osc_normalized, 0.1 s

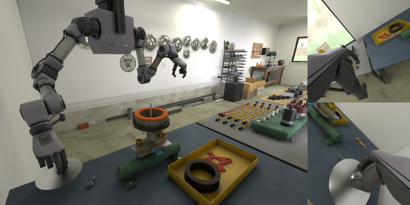R 427 -563 89, 0 0 -100, 100 0 0, 24, tips 15 24 124, 22 63 125, 5 63 126, -12 42 57, -28 39 51. L 410 270 327, 0 0 -100, -100 0 0, 40, tips 15 -9 117, 24 -84 118, 5 -44 74, -11 -40 66, -27 -38 59. Base. Camera 972 -667 466, -63 72 -30, 76 65 -1

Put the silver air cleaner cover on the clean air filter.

[0.049, 0.069, 0.117, 0.000, 0.000, 0.000, 0.82, 0.000, 0.000, 0.000, 0.000, 0.000, 0.000, 0.000, 0.000, 0.000, 0.000, 0.000, 0.000, 0.000, 0.000, 0.000, 0.000, 0.000, 0.000, 0.000, 0.000, 0.000, 0.16, 0.000, 0.000, 0.000, 0.000, 0.000, 0.000, 0.000, 0.000, 0.000, 0.000, 0.000, 0.000, 0.000, 0.000, 0.000, 0.000, 0.000, 0.000]
